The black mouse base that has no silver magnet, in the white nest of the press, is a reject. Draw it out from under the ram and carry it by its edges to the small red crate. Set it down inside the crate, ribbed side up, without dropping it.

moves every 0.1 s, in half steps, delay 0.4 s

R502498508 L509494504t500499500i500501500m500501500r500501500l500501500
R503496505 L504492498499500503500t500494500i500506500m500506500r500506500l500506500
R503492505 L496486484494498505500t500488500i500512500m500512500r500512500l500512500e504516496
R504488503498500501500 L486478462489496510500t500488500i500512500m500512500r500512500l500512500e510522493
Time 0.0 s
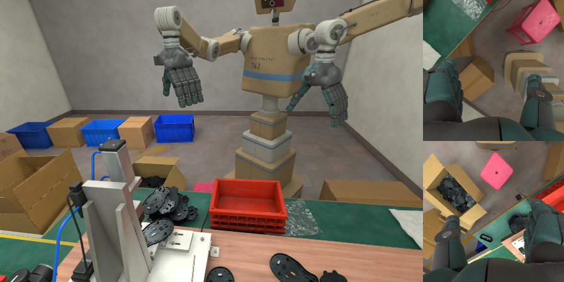C528 R464551452499600500567500425156t500404681i543593684m514593684r486593684l457593684e496515524 L596568432501600500433501574156t500597680i543407683m514407683r486407683l457407683e674478447

R504486503 L475468441486496516500t500490500i500511500m500511500r500511500l500511500
R504482503497498504500 L466458423482494522500t500490499i500511500m500511500r500511500l500511500
R504476503497498504500 L461452414479492524500t500490500i500511500m500511500r500511500l500511500e511542486
R506474499496498502500 L461446405478490527500t500490500i500511500m500511500r500511500l500511500e510566479
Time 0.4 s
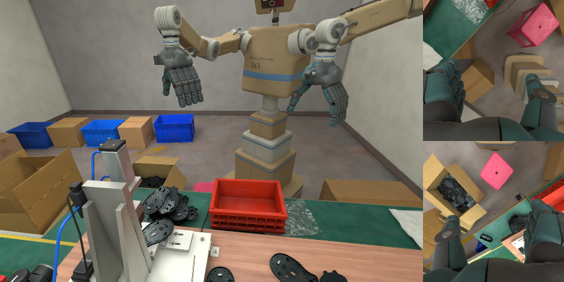C528 R464551452499600500567500426156t500404681i543593684m514593684r486593684l457593684e496514524 L594567428498600497432501574148t500589681i543415684m514415684r486415684l457415684e675480446

R507470496496498504500 L462440398476488528500t500490500i500511500m500511500r500511500l500511500e505578475
R505466497496498504500 L465436395474488529500t500490500i500511500m500511500r500511500l500511500
R507462496496498504500 L465434395475486530500t500490500i500511500m500511500r500511500l500511500
R507460496496498504500 L469432395477484530500t500490500i500504500m500504500r500504500l500504500
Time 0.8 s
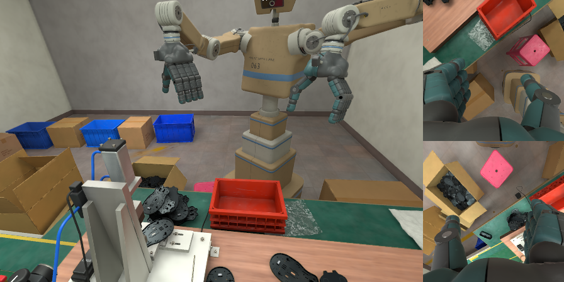C528 R464547451497600498567500426156t500404681i543593684m514593684r486593684l457593684e497513524 L585558410482597484429499570123t500578681i543428684m514428684r486428684l457428684e676484445

R508460498496498504500 L473432393477482530500t500491500i500504500m500504500r500504500l500504500
R508458498496498504500 L472434391479480529500t500498500i500501500m500501500r500501500l500501500
R510456497494498505500 L472436391481478530500t500490500i500506500m500506500r500506500l500506500
R511454495494498505500 L470444392483476529500t500497500i500501500m500501500r500501500l500501500
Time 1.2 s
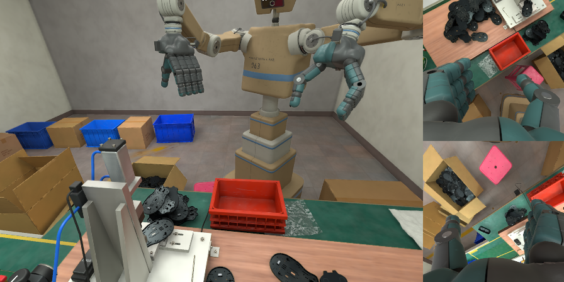C528 R465540449494600495569500427156t500404681i543593684m514593684r486593684l457593684e498509523 L576544385465587465423494563101t500568681i543441684m514441684r486441684l457441684e676497441

R512456496496498504500 L469450395484476526500t500500499
R513454498496498504500 L457458396486474525500t500491499i500503499m500503499r500503499l500503499
R512454501494498505500 L440466398488472526500t500500499i500499500m500499500r500499500l500499500
R511456499494498505500 L415478411493474521500
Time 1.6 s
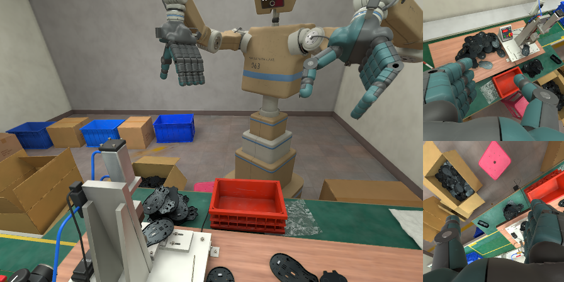C528 R466531446490599490570500428156t500404681i543593684m514593684r486593684l457593684e499504522 L569531359454573448416484552090t500561681i543444684m514444684r486444684l457444684e667513434

R511456499496498504500 L393488430496476515500i500498500m500498500r500498500l500498500
R513456500496498504500 L376494462497480508500t500502500
R515458504494498505500 L365496490499486503500
R516460505494498505500 L361494516498492496500
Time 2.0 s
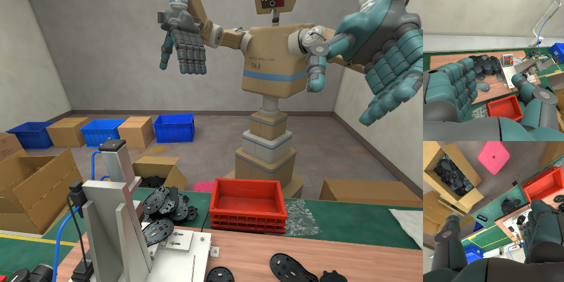C528 R469521444486598486571500429156t500404681i543593684m514593684r486593684l457593684e500499522 L559523335453560435412472538086t500557680i543445684m514445684r486445684l457445684e645526426

R515462504496498504500 L360490537498496492500
R515464504497498504500 L365486552497498490500
R515466504497498504500 L370482566495500487500
R513470504497498504500 L379478575493504486500
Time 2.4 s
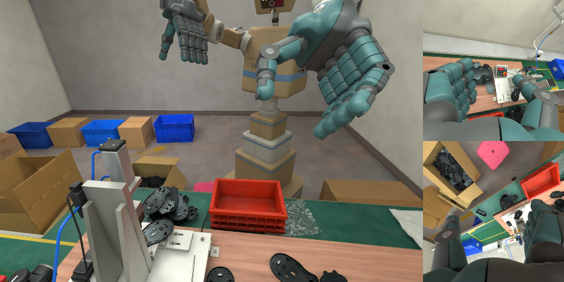C528 R471512442482597482572500430156t500404681i543593684m514593684r486593684l457593684e502494521 L531523326458559431409467527089t500559680i543444684m514444684r486444684l457444684e609528425

R511474504496498504500 L389472578493506486500
R509478504 L404472575493506486500
R509482504496498502500 L416472574494506487500
R508486507 L438478560493504490500
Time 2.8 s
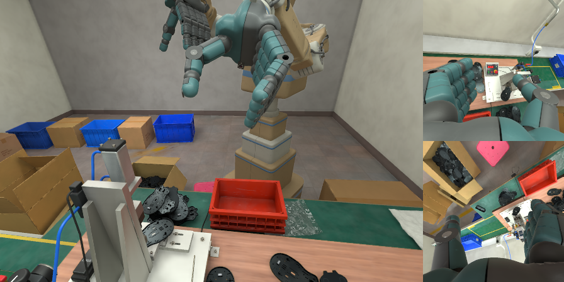C528 R473504441480596480573501431156t500404681i543593684m514593684r486593684l457593684e505489521 L502521336464562430407476527090t500559680i543444684m514444684r486444684l457444684e581521433

R505492506 L463482541495504494500
L483490524
hold
R504498507 L504498507500500500500
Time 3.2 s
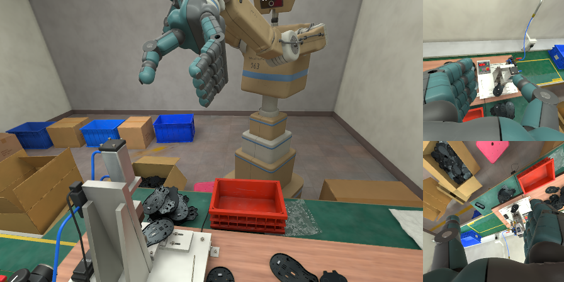C528 R474500441478595478574501432156t500404681i543593684m514593684r486593684l457593684e506486521 L481516351468562428406488532090t500559680i543444684m514444684r486444684l457444684e563512444

hold
hold
R501500511 L505498506
R503506510e504498500 L505504506e495492503
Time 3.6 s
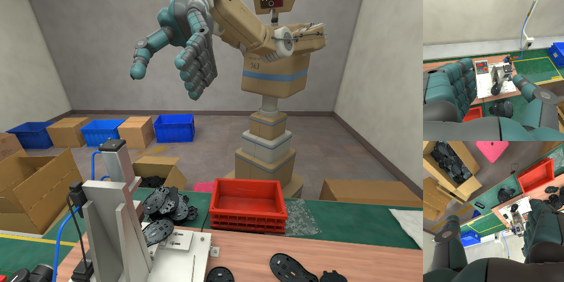C528 R475499440478595478574501432156t500404681i543593684m514593684r486593684l457593684e507485521 L477515355468561428406490533090t500559680i543444684m514444684r486444684l457444684e559509448

R502514508 L505512506
R501522506e504510498 L504522504e495508503
R502526504e505514497 L503524505e494514501
R503536505e503524496 L504534507e494524501
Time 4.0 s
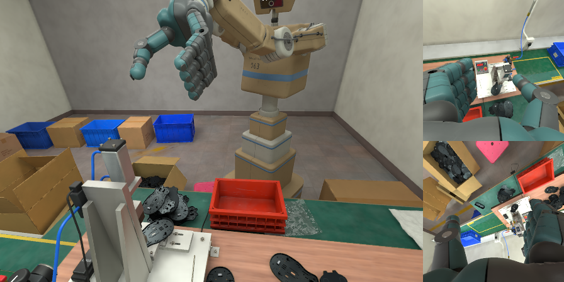C528 R475499441478595477574501432156t500404681i543593684m514593684r486593684l457593684e506486521 L477515355468561428406490533090t500559680i543444684m514444684r486444684l457444684e559509448

R501540506500500500500e501530497 L503536505e493528499
R498554505502500499500e500540496 L503544505e493536499
R498560505504500498500e499540494 L503544505e495538498
R498546505e500528496 L503532505e493526499
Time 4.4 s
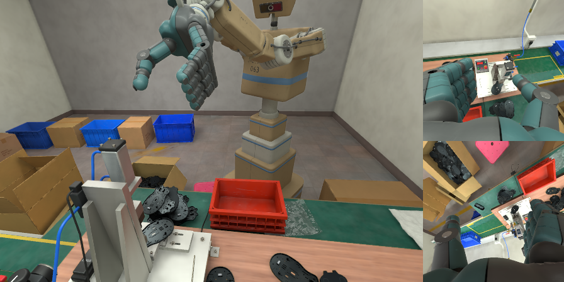C528 R475505440478595478574501432156t500404681i543593684m514593684r486593684l457593684e506491520 L477521355468561428406490533090t500559680i543444684m514444684r486444684l457444684e559515447

R499540507502500499500e501524497 L503526505e493522499
R499544507e500528496 L505530506e492526497
R499548507503500496500e500528496 L503534505e492528497
R498552505503500496500e498528496 L502534504e492528497
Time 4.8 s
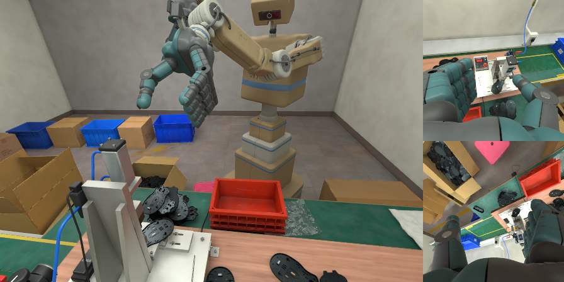C528 R474518439479595478574501432156t500404681i543593684m514593684r486593684l457593684e505502519 L477531355468561428406490533090t500559680i543444684m514444684r486444684l457444684e559527446

R498546505e500526496 L503530505e492526497
R498546505502500499500e500526496 L503528505e492526497
R498546505503500496500e500526496 L503530505e492526497
R498548505e498526496 L503530505e492526497
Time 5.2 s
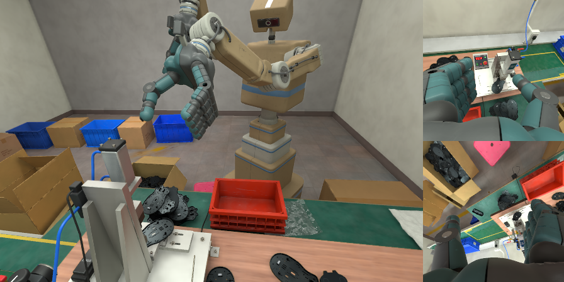C528 R473528438480596479574501432156t500404681i543593684m514593684r486593684l457593684e503511518 L477539355468561428406490533090t500559680i543444684m514444684r486444684l457444684e559536445

R497544504502500499500e500524496 L502528504e492524497
R499542503502500499500e500524496 L502526504e490522498
R499542503501500497500e500522496 L503526505e490524498
R497538504501500497500e498520496 L503522505e490522498
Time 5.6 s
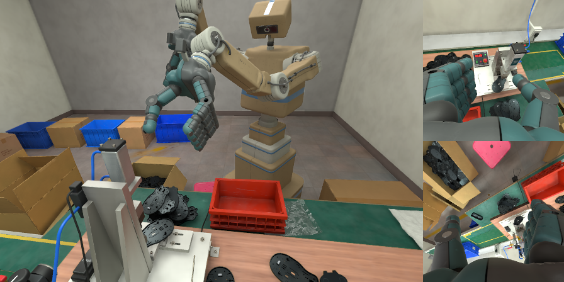C528 R472539438482596481574501432156t500404681i543593684m514593684r486593684l457593684e502520517 L477547355468561428406490533090t500559680i543444684m514444684r486444684l457444684e558545444

R497538504502500499500e498520496 L502524504e489522496
R496548502502500499500e497528495 L502530504e491528496
R496546502501500497500e497526495 L502528504e491526496
R496544502501500497500e497524495 L502526504502500499500e491524496
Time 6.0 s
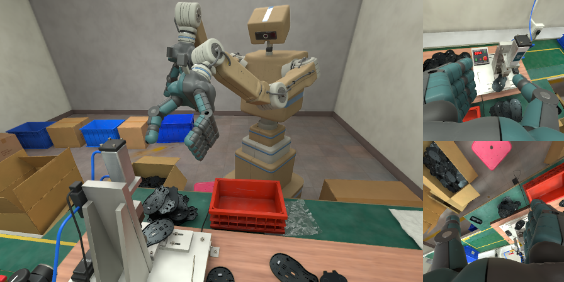C528 R471549437483597482574501432156t500404681i543593684m514593684r486593684l457593684e501529516 L477553355468561428406490533090t500559680i543444684m514444684r486444684l457444684e558554443

R496554502501500497500e496532493 L503530505e490534494
R496570500503500496500e494544492 L502540504e490546494
R495568498503500496500e494542492 L501538502e490546494
R495566498503500496500e494542492 L502536504e490546494
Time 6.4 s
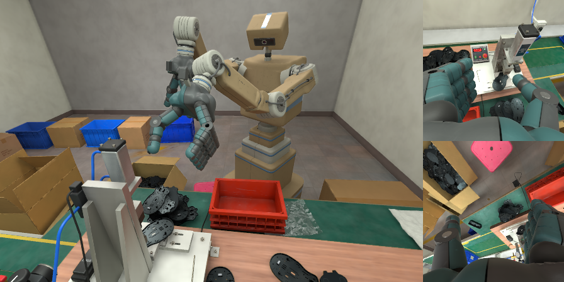C528 R470559436484597484573500432156t500404681i543593684m514593684r486593684l457593684e500537515 L477560354468561428406490533090t500559680i543444684m514444684r486444684l457444684e557562442

R496568500503500496500e493546490 L503536505e490548494
R494576501503500496500e491550491 L502544504e490552494
R494576501503500496500e491550491 L502542504e490550494
R496568500503500496500e493542490 L502536504e490544494
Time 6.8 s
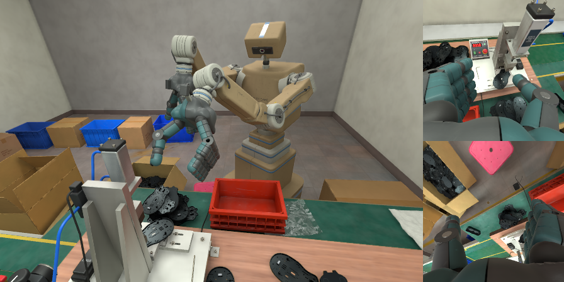C528 R468574434487598486573500432156t500404681i543593684m514593684r486593684l457593684e498549513 L477570354468562428406491533090t500559680i543444684m514444684r486444684l457444684e557573439

R498564501503500496500e494538492 L502532504e490542494
R496566502503500496500e493540490 L502534504e490542494
R496568502503498496500e493542490 L502536504e490544494
R496566500503498496500e493538490 L499534503e490542494
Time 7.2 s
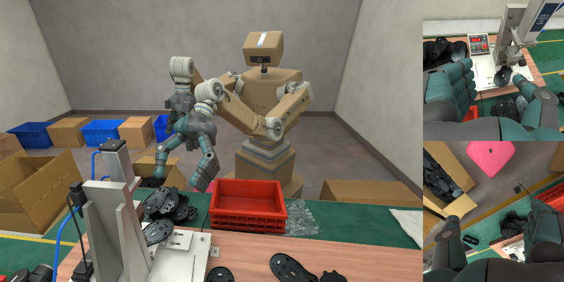C528 R466591433490599489573500432156t500404681i543593684m514593684r486593684l457593684e496563511 L477580355468562428406491533090t500559680i543444684m514444684r486444684l457444684e556586437

R496566502503500496500e493538490 L500532504e490544494
R497562504503500496500e493538490 L502530504e490542494
R497562504503500496500e493538490 L502528504e491540491
R498564501503500496500e493536490 L502528504e489542492
